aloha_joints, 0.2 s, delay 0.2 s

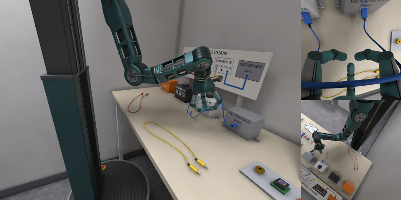R joints 31 13 103 42 -103 88, 475 -152 110, 27 -14 -95, -36 -93 3, 21, tips 0 -19 136, 16 9 137, -16 9 136. Torso joints 740. Base. Camera 129 -652 377, 16 91 -38, 99 -16 4
[0.544, 0.220, 1.802, 0.728, -1.796, 1.530, 0.14, 0.000, -0.019, 0.136, 0.016, 0.009, 0.137, -0.016, 0.009, 0.136, 0.740, 0.000, 0.000, 0.000]

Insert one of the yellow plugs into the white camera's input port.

[0.597, 0.359, 1.578, 0.760, -1.984, 1.631, 0.14, 0.000, -0.019, 0.136, 0.016, 0.009, 0.136, -0.017, 0.009, 0.136, 0.740, 0.000, 0.000, 0.000]
